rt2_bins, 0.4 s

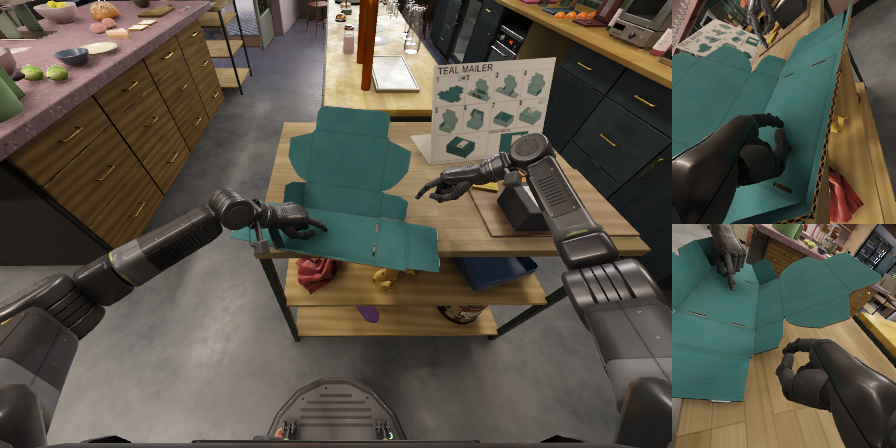R 562 -285 904, -11 20 -97, 54 83 11, 0, tips 33 78 94, 29 109 121, 5 40 64, -10 37 58, -22 37 54. L 492 94 849, 12 -9 -99, -48 87 -14, 0, tips 32 -78 95, 29 -115 119, 6 -40 64, -9 -38 59, -22 -38 55. Base. Head 0 49. Camera 81 0 1400, 64 0 -77, 0 -100 0

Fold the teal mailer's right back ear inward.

0 140 152 106 136 131 144 255 128 128 128 128 128 128 128 128 128 128 128 128 128 128 128 129 128 127 128 128 128 255 128 128 128 128 132 129 128 128 128 128 128 128 128 128 128 128 128 128 128 128
